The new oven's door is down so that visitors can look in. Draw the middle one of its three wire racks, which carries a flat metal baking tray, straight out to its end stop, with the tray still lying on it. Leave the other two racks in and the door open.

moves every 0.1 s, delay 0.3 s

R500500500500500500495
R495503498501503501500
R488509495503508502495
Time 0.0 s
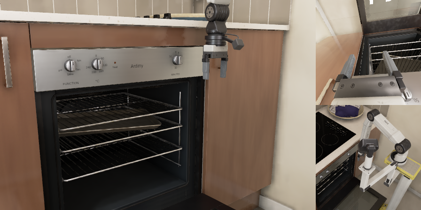C512 R548527489500600500421500439068

R480515493504512503500
R474518491505515505496
R471520491506517507500
R471520491506517508495
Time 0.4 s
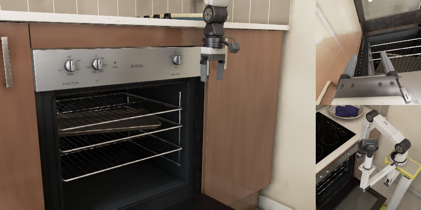C512 R544530488498600503417500445058

R471520491506517508500
R472520491505517509495
R472519492505516510500
R472519493505516510495
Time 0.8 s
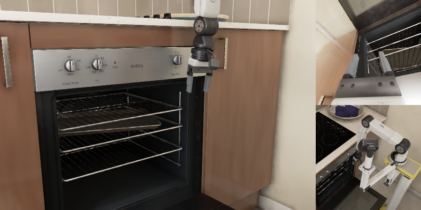C512 R531539483489598514405494470049

R473518494504516511500
R474518495504515512496
R474518495503514513500
R474517496503514513496
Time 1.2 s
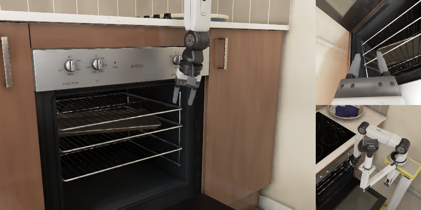C512 R519548480479595524402480492039

R475516497503514513500
R476516498502513514500
R477516499502513515500
R478516501502513515500
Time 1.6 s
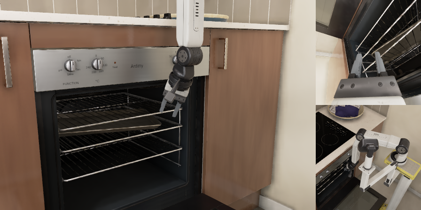C512 R508555478468588534408462511031

R479515502501512515500
R480514503501511516500
R481513504501511516500
R482512506501510516500
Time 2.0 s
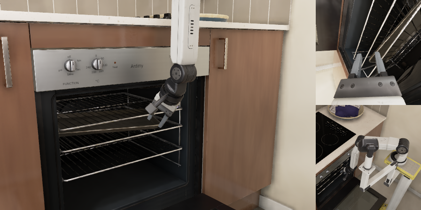C512 R498562479457579543422443527031

R484511507501509516500
R486510507501509515500
R489507507501507513500
R492505506501505510500
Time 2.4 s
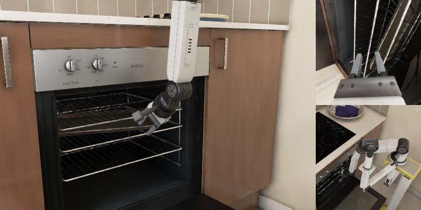C512 R490567481446567552443426536031

R496503504501503506500
R499501501500502503500
hold
R500500500
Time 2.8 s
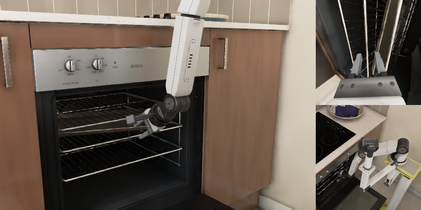C512 R487570483442558557458418540031

hold
R496503504
R491509509
R488512512
R487512513
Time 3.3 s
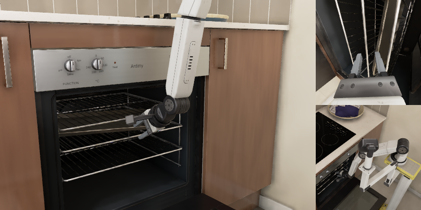C512 R487570483441557557459418540031

R489510511
R493507507
R496504504
hold
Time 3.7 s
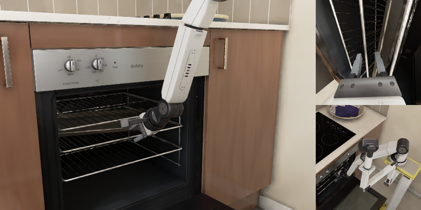C512 R482574488441557557459418540031

hold
R500500500500500500469
hold
hold
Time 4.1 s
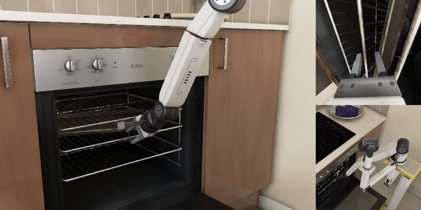C512 R480576490441557557459418540031

hold
hold
hold
R504499494
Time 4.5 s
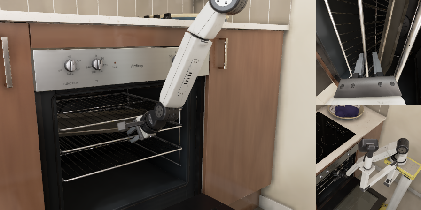C512 R480576490441556558460417540020

R510499487
R517500477
R523499470
R528499463
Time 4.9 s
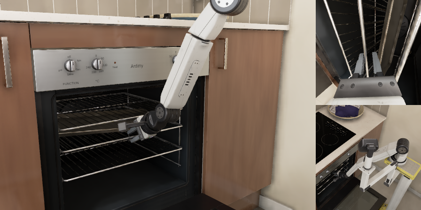C512 R480576489440555558461417539019

R530499460
R531499458
R532499457
R532499457
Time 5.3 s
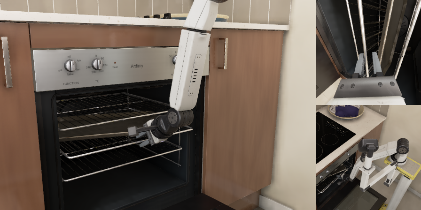C512 R492576475440555558461417539019

R531499458
R530499460
R527500463
R522499470
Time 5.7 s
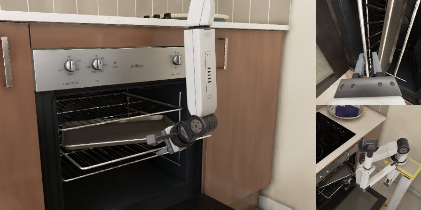C512 R505576457441555559461417539019

R517499476
R513499482
R510499487
R507499490
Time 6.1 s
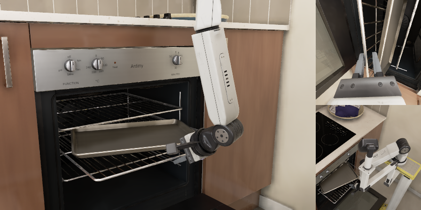C512 R515576445441555559462416539019

R506499492
R504499494
hold
hold
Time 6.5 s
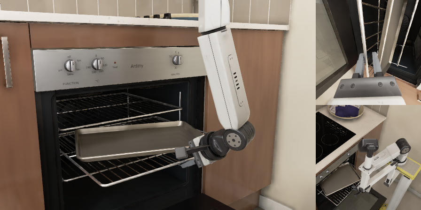C512 R520576439441555559462416539018

R502499497498499497513
hold
hold
hold
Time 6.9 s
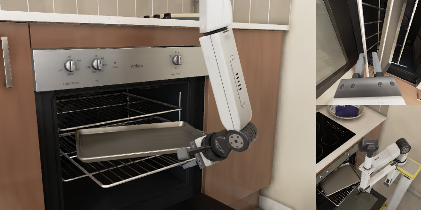C512 R520576438440555558461416539030

R501500499500500499523
R505496495
R510490490499500499515
R515482487496500497500
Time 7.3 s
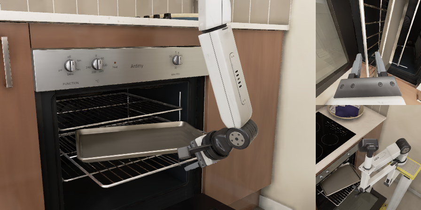C512 R521576437441557558459418540053

R518475486492500494500
R516471487490500492500
R513471489490500492500
R509475492491500494500
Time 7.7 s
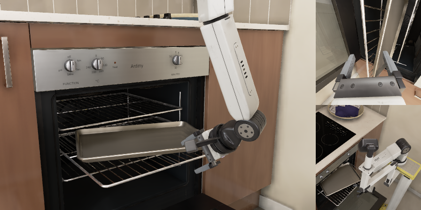C512 R526568432444563554455422544068

R506482496493500495500
R503490499
R501497500
hold
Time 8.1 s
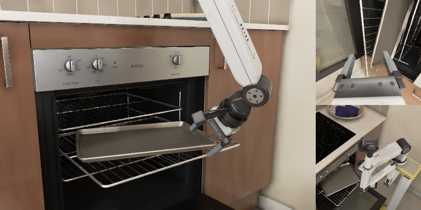C512 R531558429451575545448434554068

hold
hold
hold
hold
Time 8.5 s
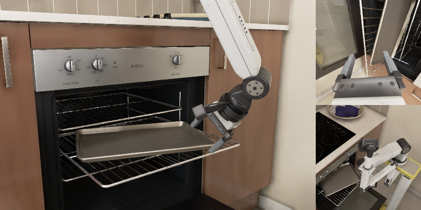C512 R531557429451575544448434554068

hold
hold
hold
hold
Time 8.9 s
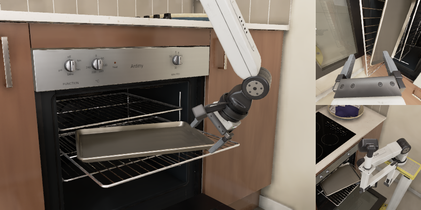C512 R531557429451575544448434554068

hold
hold
hold
hold
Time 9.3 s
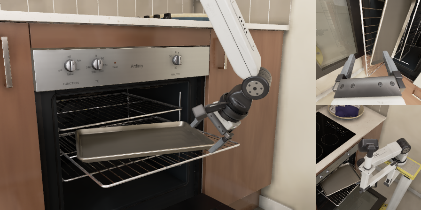C512 R531557429451575544448434554068

done
